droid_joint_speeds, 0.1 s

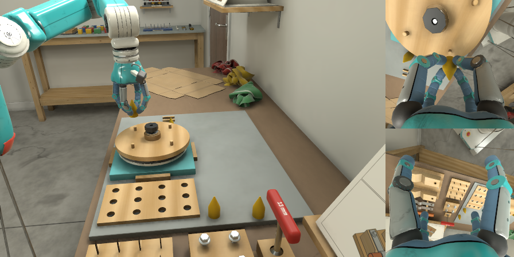R joints 116 50 -77 96 121 -97 -17, 404 -110 321, 0 0 -100, 0 100 0, 126, tips 0 -73 123, 72 0 123, 0 72 123, -72 0 123. L joints 29 104 -26 134 -79 81 -36, 299 401 130, 1 0 -100, 16 -99 0, 19, tips 0 16 122, 16 0 122, 0 -17 122, -17 0 122. Torso joints 444. Base. Camera 732 -188 425, -37 82 -45, 92 40 -2

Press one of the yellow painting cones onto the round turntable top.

[0.00, -0.01, 0.00, -0.01, 0.00, 0.00, 0.00, 0.00, 0.000, 0.000, 0.000, 0.000, 0.000, 0.000, 0.000, 0.000, 0.000, 0.000, 0.000, 0.000, -0.10, -0.14, -0.10, 0.02, -0.24, -0.07, 0.06, 0.97, 0.000, 0.000, 0.000, 0.000, 0.000, 0.000, 0.000, 0.000, 0.000, 0.000, 0.000, 0.000, 0.000, 0.000, 0.000, 0.00]
